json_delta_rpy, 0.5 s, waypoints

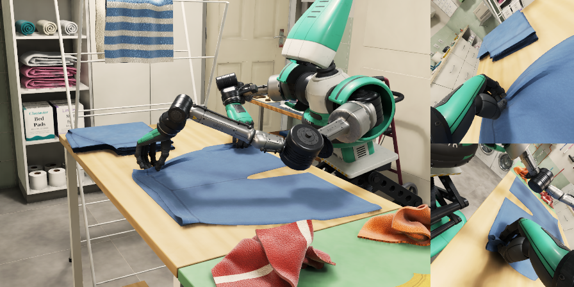R 390 -28 15, 1 1 -100, -21 98 1, 0, tips 15 45 121, 20 59 124, 4 59 124, -12 58 122, -27 60 109. L 708 155 14, 1 -1 -100, -55 84 -2, 0, tips 16 -46 120, 21 -60 124, 4 -59 124, -12 -59 122, -28 -61 109. Base. Camera 893 1429 478, -26 -92 -29, -97 26 3

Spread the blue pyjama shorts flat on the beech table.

{"right": {"position": {"x": -0.1, "y": 4.0, "z": -3.3}, "rotation": {"roll": -0.1, "pitch": 0.1, "yaw": 0.1}, "thumb": {"thumb_x": 4.0, "thumb_y": 27.0, "thumb_z": -14.8}, "index": {"index_x": -0.7, "index_y": -18.0, "index_z": -6.9}, "middle": {"middle_x": 0.0, "middle_y": -9.5, "middle_z": -2.9}, "ring": {"ring_x": 0.0, "ring_y": -3.1, "ring_z": 0.0}, "little": {"little_x": -0.1, "little_y": -3.5, "little_z": 0.0}}, "left": {"position": {"x": -1.6, "y": 4.8, "z": -5.4}, "rotation": {"roll": 0.3, "pitch": 0.4, "yaw": 0.0}, "thumb": {"thumb_x": 3.5, "thumb_y": -23.4, "thumb_z": -12.7}, "index": {"index_x": -1.1, "index_y": 17.6, "index_z": -6.9}, "middle": {"middle_x": 1.1, "middle_y": 7.5, "middle_z": -3.1}, "ring": {"ring_x": 0.0, "ring_y": 3.5, "ring_z": 0.2}, "little": {"little_x": 0.6, "little_y": 3.0, "little_z": 0.0}}}
